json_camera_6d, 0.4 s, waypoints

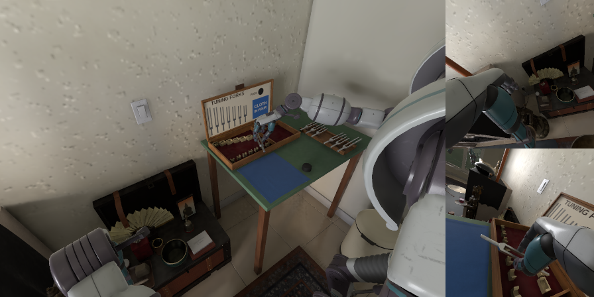R 200 -53 1141, -18 83 52, -98 -12 -15, 5, tips 22 41 153, 23 78 155, 9 56 79. L -293 314 578, 5 79 61, 73 39 -56, 119, tips 21 13 152, 30 -130 154, 6 -130 154. Base. Camera 748, -5 -79 -61
{"right": {"position": [0.200, -0.053, 1.141], "rotation": [0.058, 0.541, -0.839, -0.982, -0.121, -0.146], "gripper": 0.005, "thumb": [0.022, 0.041, 0.153], "index": [0.023, 0.078, 0.155], "middle": [0.009, 0.056, 0.079]}, "left": {"position": [-0.293, 0.314, 0.578], "rotation": [0.678, -0.476, 0.560, 0.733, 0.386, -0.560], "gripper": 0.119, "thumb": [0.021, 0.013, 0.152], "index": [0.030, -0.130, 0.154], "middle": [0.006, -0.130, 0.154]}, "base": [0.000, 0.000, 0.000]}

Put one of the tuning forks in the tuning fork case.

{"right": {"position": [0.053, -0.027, 1.119], "rotation": [0.425, 0.491, -0.760, -0.877, 0.017, -0.479], "gripper": 0.000, "thumb": [0.023, 0.055, 0.148], "index": [0.026, 0.063, 0.150], "middle": [0.009, 0.056, 0.079]}, "left": {"position": [-0.293, 0.314, 0.577], "rotation": [0.678, -0.477, 0.559, 0.733, 0.388, -0.559], "gripper": 0.119, "thumb": [0.021, 0.013, 0.152], "index": [0.030, -0.130, 0.154], "middle": [0.006, -0.130, 0.154]}, "base": [0.000, 0.000, 0.000]}
